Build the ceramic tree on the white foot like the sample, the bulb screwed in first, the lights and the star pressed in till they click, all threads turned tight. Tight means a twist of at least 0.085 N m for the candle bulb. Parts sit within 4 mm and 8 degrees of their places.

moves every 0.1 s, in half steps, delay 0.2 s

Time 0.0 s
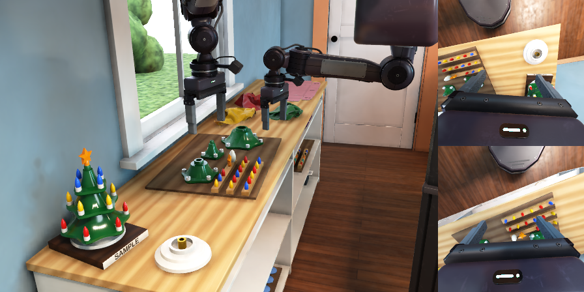C521 R541605584500600500442500418110e628561561 L488579503500600500442500418110e502482437

R502498500 L504498499
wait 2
R504500501e493500491 L502498502
R505500505e490500489
R504500514
R502498528
R504498550
R505500570
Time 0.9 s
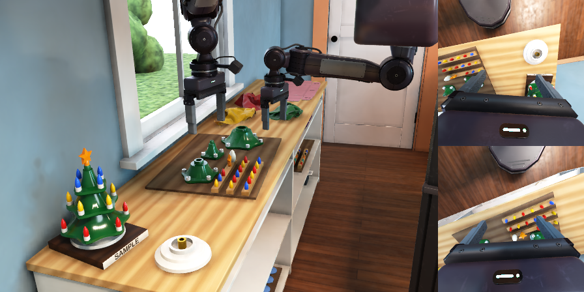C521 R541606585500600500442500418110e627561560 L488579503500600500442500418110e501482437

R505500586e464494516
R507498598e455490523
R507498600e455488535
R505498600e459486547
R505498598e464482556
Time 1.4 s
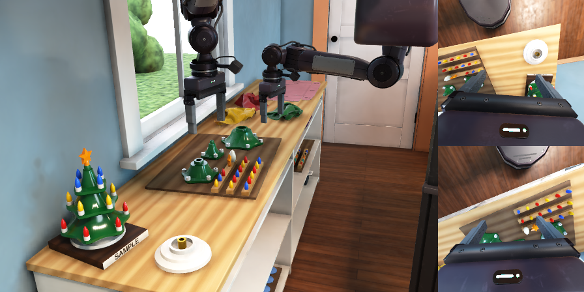C521 R541606605500600500442500418110e620560563 L488579504500600500442500418110e501482437

R506498596e469480561
R506498594
R505498586
R505498576
R505498562
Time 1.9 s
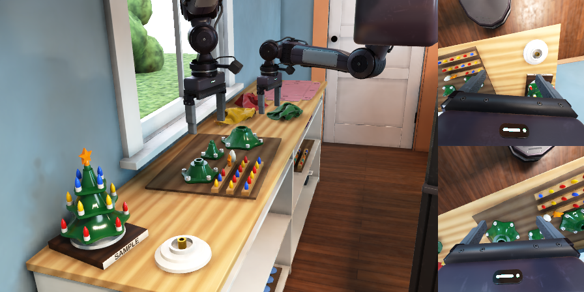C521 R542606633500600500442500418110e610555577 L488579504500600500442500418110e502482437

R505498548
R505498536
R504498524
R502498512
hold
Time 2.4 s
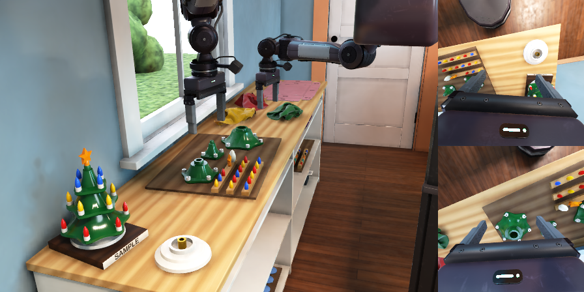C521 R542606649500600500442500418110e607550589 L488579504500600500442500418110e502482437

hold
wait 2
R504498499
R506498499
hold
hold
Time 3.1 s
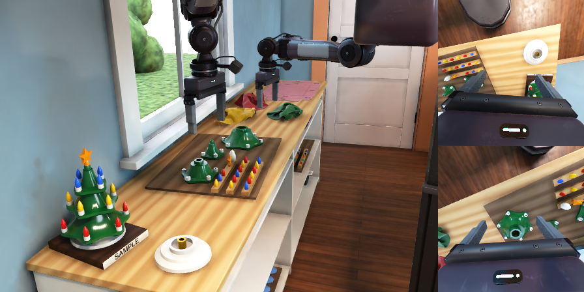C521 R542606651500600500442500418110e607549590 L488579504500600500442500418110e502482437

hold
B502499499
B508495497
B518489493
B528482490
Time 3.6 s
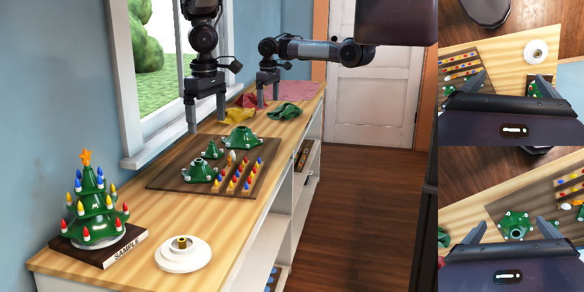C521 R543605651500600500442500418110e607549590 L488579504500600500442500418110e501482437

B535478487
B539475485
B540475484
B537476486
B531480488
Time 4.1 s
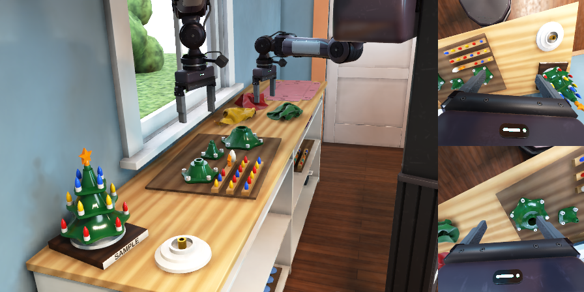C521 R542606675500600500438500421110e604549608 L480579531500600500438500421110e491482460

B524485491
B515491494
hold
hold
hold
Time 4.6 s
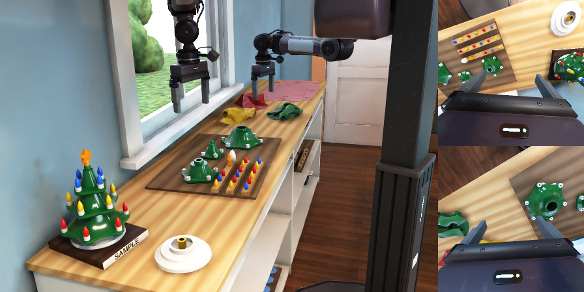C521 R542606692500600500436500424110e602550625 L475579551500600500436500423110e483482481

hold
hold
hold
hold
hold
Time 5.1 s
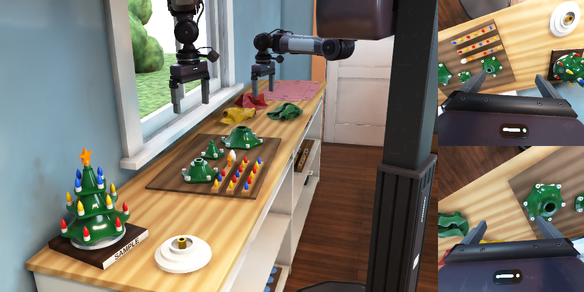C521 R542606691500600500436500423110e601549625 L475579549500600500436500423110e483482481

hold
R503496495
hold
hold
R502500502
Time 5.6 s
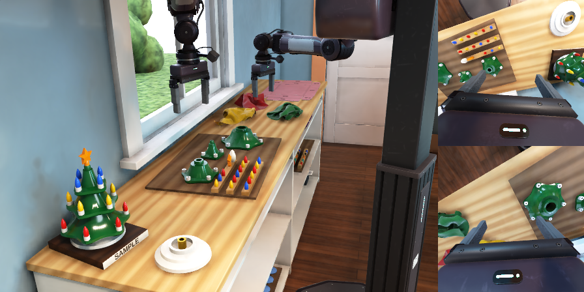C521 R542605691500600500436500424110e601549625 L475579549500600500436500423110e483482481

hold
hold
hold
hold
hold
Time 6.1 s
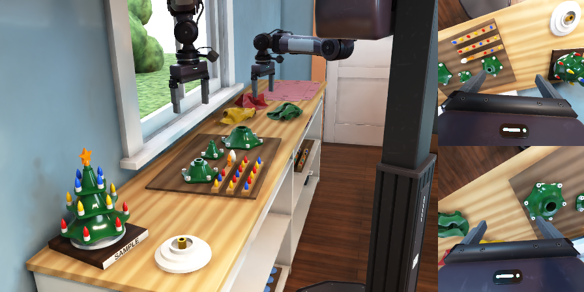C521 R542606691500600500436500424110e601549625 L475579549500600500436500423110e483482481

hold
L504498501
hold
hold
L504498497
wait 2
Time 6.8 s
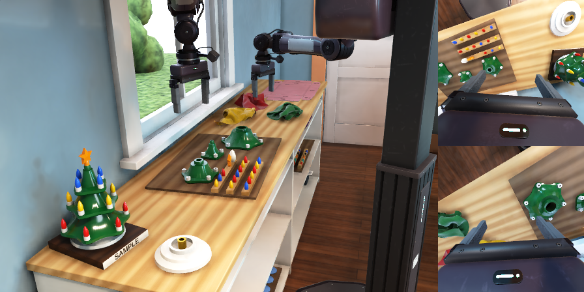C521 R542606691500600500436500424110e601549625 L476579550500600500436500423110e483482481

hold
R502504500 L502502500
R502516500e497514507 L502516500e497518507
R504530499e497532505 L502532500e497536507
R504540497e497540505 L502540500e499542506
R502536498e497536505 L502536500e499538506
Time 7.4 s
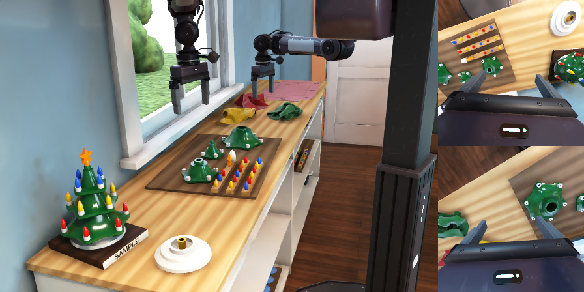C521 R542609691500600500436500424110e601553625 L476582549500600500436500423110e483486482

R502526500e497526505 L504524499e499530504
L504508499
hold
hold
hold
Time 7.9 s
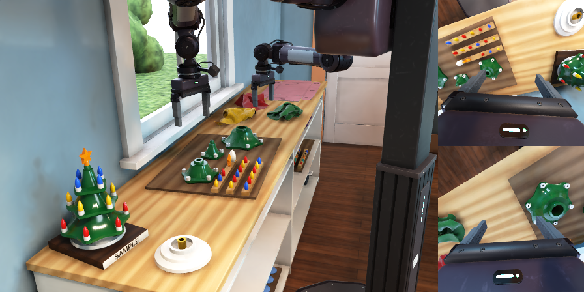C521 R542616691500600500436500424110e601560625 L475589550500600500436500423110e483492481

hold
L505504507500502500460
L513512518500504500460
L522524535500508500460
L528534552500510500500
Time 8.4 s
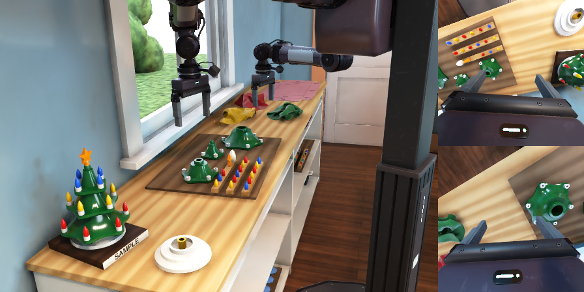C521 R542616691500600500436500424110e601559625 L476590551500600500435500424110e482492484

L536544565500514500500
L540550575500516502460e486520595
L542552579500516502460e495524598
Re497496507 L542552579502516500466e501530597
L544552576502516500500e509532598
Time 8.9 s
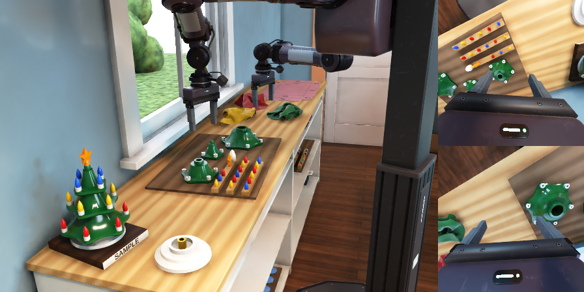C521 R542616691500600500436500424110e601559625 L483600565500600499427500432072e479496501

L542552575500516500500
L542552575500516500500
L540554575502516502500
L539554573502516502500
L536552567500516500500
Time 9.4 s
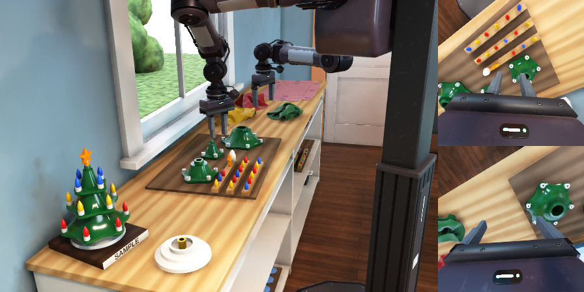C521 R542616691500600500436500423110e601560625 L495616587501600499417500444038e482506527

L531548558502514500500e545534568
L525542545502512502500e543528556
L519536533502508502500e539528547
L513532520500506500500
L507522509
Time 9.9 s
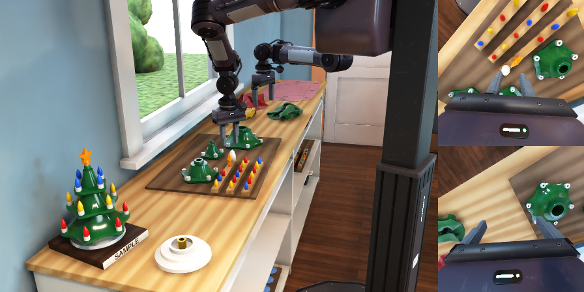C521 R542616692500600500436500423110e601559625 L504630606500600500410500456038e493516546

L502514500
L499506496
hold
hold
hold
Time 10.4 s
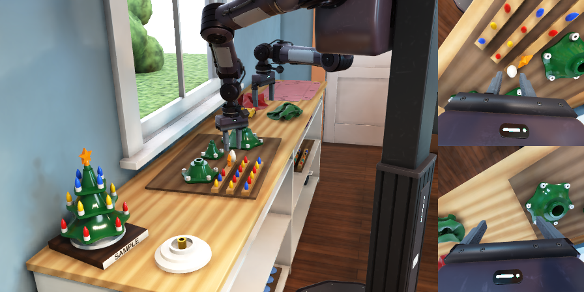C521 R542616691500600500436500424110e601559625 L506636609500600499409500458038e498520551

hold
hold
L499498496
L499498494
hold
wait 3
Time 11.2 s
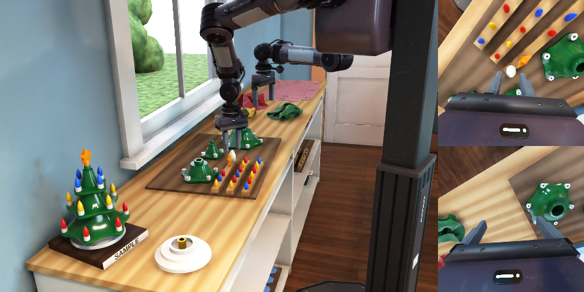C521 R542616692500600500436500424110e601559625 L505636608500600500409500458038e498520550

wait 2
L500506498
L500514498
L500526498
L500536498
L500534498
L502526498502502500484
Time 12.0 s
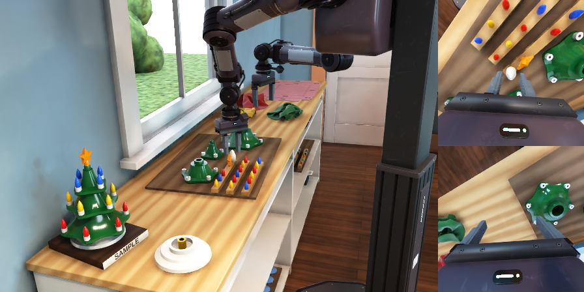C521 R542616691500600500436500424110e601559625 L505640609500600499409500458038e499522551

L502516498
L501510496500500500500
L499504496
hold
hold
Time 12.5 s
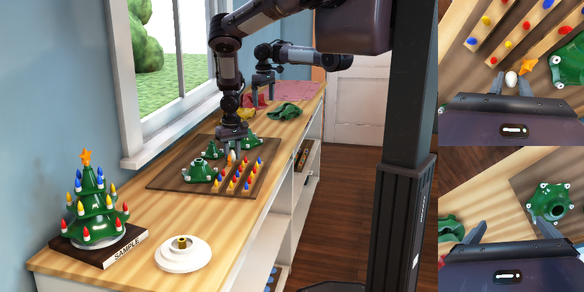C521 R542616691500600500436500424110e601559625 L505646609500600500409500459025e503527552

hold
L501498496500500500497
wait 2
L500482498
L499462496500498500500
L498438486500490500500e465460483
L493424469500482500500e450450465
L486426446500476500500e442452440
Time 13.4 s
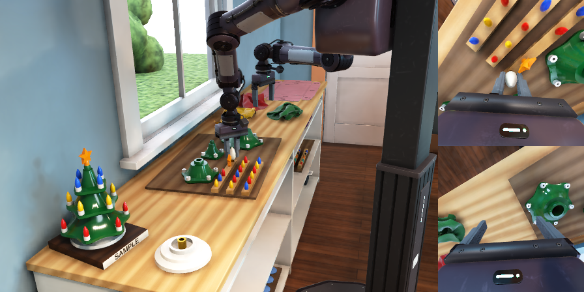C521 R542616692500600500436500424110e601559625 L505642609500600500409500458024e501525551

L480436422500474500500e444462424
L478452408500474500500e450470412
L475466403500474500500e460478411
L474476397500474500500e468480406
L474482397500474500500e475480403
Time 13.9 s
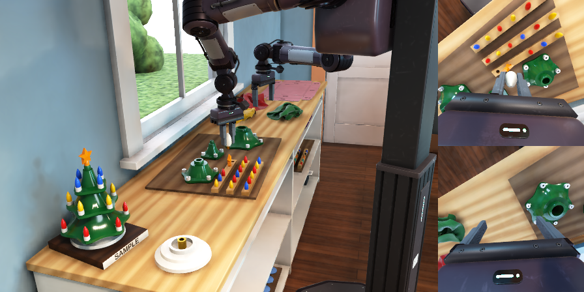C521 R542616691500600500436500423110e601559625 L500624590500600500422500438024e483511528

L476490396500472498500e485488403
L474492397500472498500e494488404
L474496397500474500500
L474498397500474500500
L476502396498474500500
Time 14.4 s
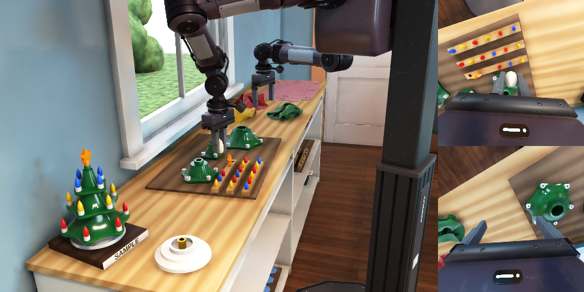C521 R542616691500600500436500424110e601559625 L493620561500600501441501419024e480507499

L474502397498474500500
L474502397500474500500e529486413
L477504398500474500500
L477504398500474500500
L476506396500474500500
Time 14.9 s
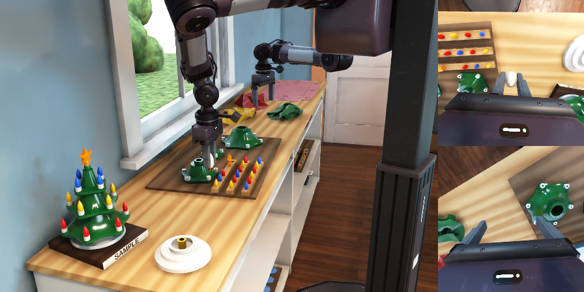C521 R542616691500600500436500423110e601559625 L486621535500600500461500408024e485504477

L474506397500472500500
L475506399498472500500
L475506399498474500500
L475506399500474500500
L477508402500474502500
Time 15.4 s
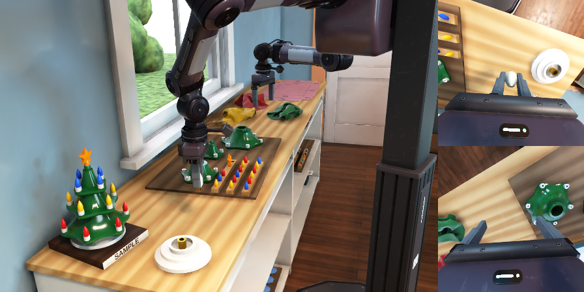C521 R542616691500600500436500423110e601559626 L479622507500600500486500401024e498501456

L478508406500476502500
L481510418500478500500
L484512432500482500500
L488516449500486500500
L493520469500490500500
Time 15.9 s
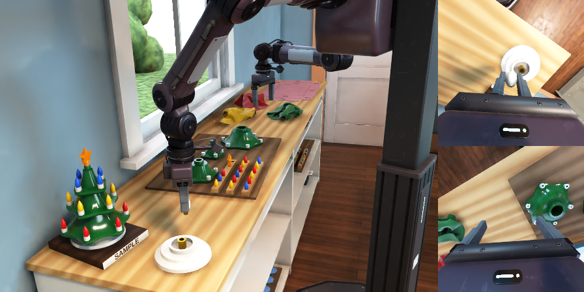C521 R542616691500600500436500423110e601559626 L471626478500600500512500401024e508498447

L500518486
L501512496498498502500
L502506500
hold
hold
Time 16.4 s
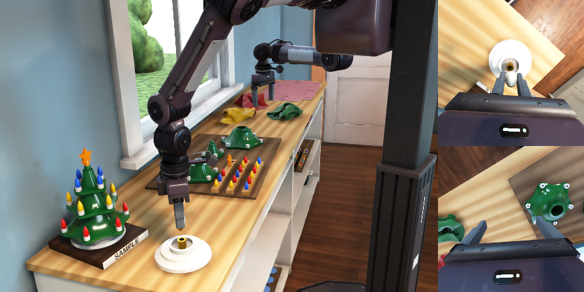C521 R542616691500600500436500423110e601559626 L469630472500600500518500402024e506499448

L504498501
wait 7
L504498501
L505498503
hold
hold
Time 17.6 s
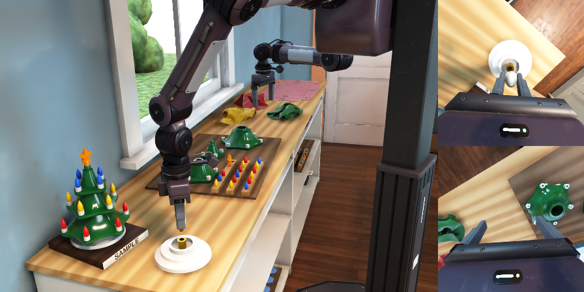C521 R542616691500600500436500423110e601559626 L470631473500600500518500402024e506499449

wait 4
L500506500
L500514502
L500520502
L500522500
L502518500
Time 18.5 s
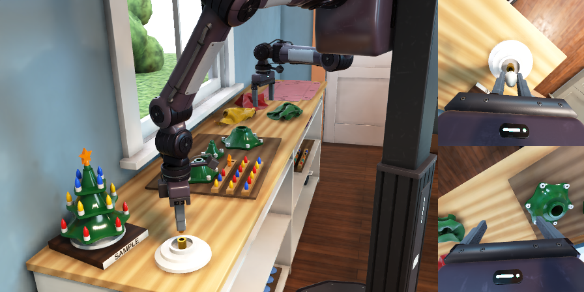C521 R542616691500600500436500424110e601559626 L470633473500600500518500402024e504500450

L502512500
L502510502
L504508501
L502504500
hold
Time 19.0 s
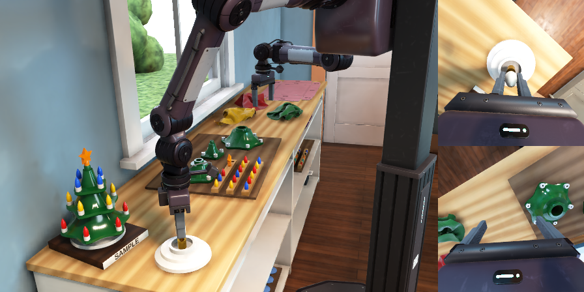C521 R542616691500600500436500424110e601559626 L469638473500600500518500402024e501502453

hold
L502500500500524500500
L502500500500550500500
L502500500500576500500
L502500500500600500500
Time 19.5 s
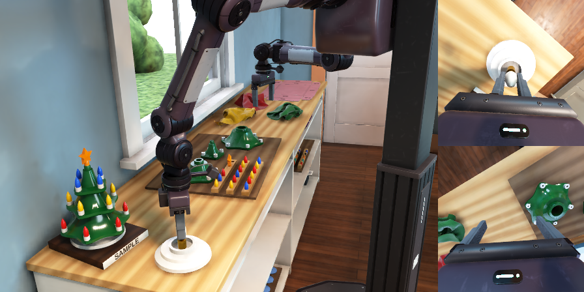C521 R542616691500600500436500423110e601559626 L469638473500600500506500400024e501502454

L502500500500608500500
L502500500500610500500
L502500500500610500500
L502500500500610500500
L502500500500612502500
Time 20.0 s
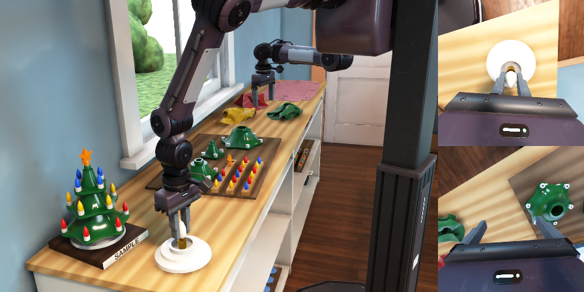C521 R542616691500600500436500424110e601559626 L469638473500600500429500429024e501502454

L502500498500610502500
L502500498498610500500
L502500498498610500500
L502500498500610502500
L500500498500610502500
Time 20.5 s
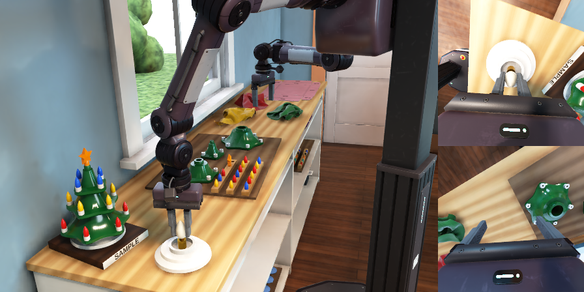C521 R542616691500600500436500424110e601559626 L470638473500600500403500526024e501503454

L500500498500610500500
L500500500500610502500
L500502500500610502500
L500500500498610502500
L500500500500610502500
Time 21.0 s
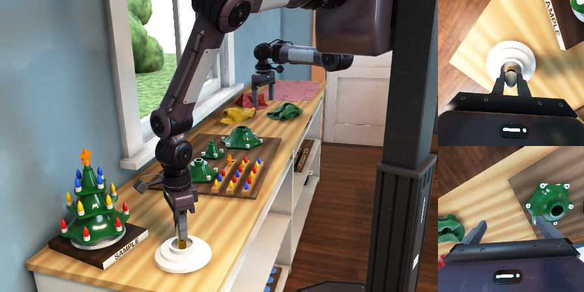C521 R542616691500600500436500423110e601559626 L470639473500600501484499599024e501503454

L500502500500610500500
L500500500500610502500
L500500500500608502500
L500500500500608502500
L500502500500606500500
